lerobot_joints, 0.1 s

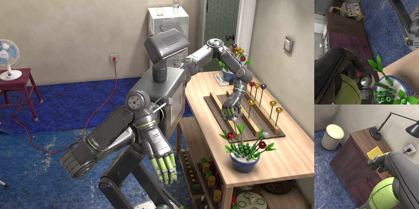R joints 91 113 -33 129 -82 112 -132, 199 -460 433, -1 0 -100, 82 -57 0, 96, tips 15 -12 123, 21 106 124, 4 106 125, -13 107 122, -28 104 102. L joints 112 72 -115 126 128 -60 -105, 332 185 220, 37 -26 -89, 71 70 9, 16, tips 17 -24 106, 17 -66 108, 6 -44 72, -10 -41 64, -21 -40 58. Torso joints 449. Base. Camera 472 -1177 1149, -31 79 -53, 93 36 -2
{"right_j1.pos": 91.5, "right_j2.pos": 112.6, "right_j3.pos": -32.6, "right_j4.pos": 128.6, "right_j5.pos": -81.9, "right_j6.pos": 112.5, "right_j7.pos": -132.5, "right_grip.pos": 100, "right_thumb_x.pos": 15.0, "right_thumb_y.pos": -12.0, "right_thumb_z.pos": 123.1, "right_index_x.pos": 21.1, "right_index_y.pos": 105.7, "right_index_z.pos": 124.2, "right_middle_x.pos": 4.0, "right_middle_y.pos": 106.3, "right_middle_z.pos": 125.3, "right_ring_x.pos": -12.5, "right_ring_y.pos": 106.7, "right_ring_z.pos": 121.6, "right_little_x.pos": -28.1, "right_little_y.pos": 104.4, "right_little_z.pos": 102.2, "left_j1.pos": 112.4, "left_j2.pos": 72.0, "left_j3.pos": -114.7, "left_j4.pos": 125.8, "left_j5.pos": 127.9, "left_j6.pos": -60.3, "left_j7.pos": -104.6, "left_grip.pos": 16, "left_thumb_x.pos": 17.2, "left_thumb_y.pos": -23.8, "left_thumb_z.pos": 106.1, "left_index_x.pos": 17.4, "left_index_y.pos": -65.5, "left_index_z.pos": 107.7, "left_middle_x.pos": 6.4, "left_middle_y.pos": -43.5, "left_middle_z.pos": 72.2, "left_ring_x.pos": -9.5, "left_ring_y.pos": -40.7, "left_ring_z.pos": 64.4, "left_little_x.pos": -21.4, "left_little_y.pos": -39.6, "left_little_z.pos": 58.1, "t1.pos": 449.0, "forward.pos": 0.0, "left.pos": 0.0, "turn_left.pos": 0.0}

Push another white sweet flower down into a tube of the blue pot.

{"right_j1.pos": 91.5, "right_j2.pos": 112.7, "right_j3.pos": -32.5, "right_j4.pos": 128.6, "right_j5.pos": -81.9, "right_j6.pos": 112.5, "right_j7.pos": -132.5, "right_grip.pos": 100, "right_thumb_x.pos": 14.9, "right_thumb_y.pos": -12.0, "right_thumb_z.pos": 123.1, "right_index_x.pos": 21.1, "right_index_y.pos": 105.6, "right_index_z.pos": 124.3, "right_middle_x.pos": 3.9, "right_middle_y.pos": 106.3, "right_middle_z.pos": 125.3, "right_ring_x.pos": -12.6, "right_ring_y.pos": 106.7, "right_ring_z.pos": 121.6, "right_little_x.pos": -28.2, "right_little_y.pos": 104.3, "right_little_z.pos": 102.2, "left_j1.pos": 110.9, "left_j2.pos": 72.4, "left_j3.pos": -114.2, "left_j4.pos": 125.3, "left_j5.pos": 129.3, "left_j6.pos": -59.4, "left_j7.pos": -107.9, "left_grip.pos": 15, "left_thumb_x.pos": 17.2, "left_thumb_y.pos": -23.9, "left_thumb_z.pos": 106.0, "left_index_x.pos": 17.4, "left_index_y.pos": -64.1, "left_index_z.pos": 107.4, "left_middle_x.pos": 6.3, "left_middle_y.pos": -43.6, "left_middle_z.pos": 72.4, "left_ring_x.pos": -9.5, "left_ring_y.pos": -40.8, "left_ring_z.pos": 64.7, "left_little_x.pos": -21.3, "left_little_y.pos": -39.6, "left_little_z.pos": 58.8, "t1.pos": 449.0, "forward.pos": 0.0, "left.pos": 0.0, "turn_left.pos": 0.0}
